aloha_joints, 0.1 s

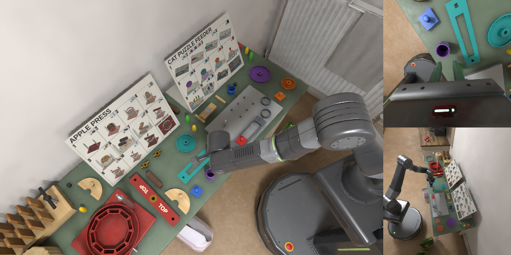R joints -65 53 78 0 50 -27, 354 473 99, 0 -1 -100, 100 3 0, 27. Torso joints 434. Base. Camera 90 665 1068, 43 -16 -89, -40 -91 -3
[-1.131, 0.918, 1.358, -0.001, 0.869, -0.465, 0.24, 0.434, 0.000, 0.000, 0.000]

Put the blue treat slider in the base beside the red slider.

[-1.195, 0.962, 1.258, -0.004, 0.916, -0.535, 0.24, 0.434, 0.000, 0.000, 0.000]
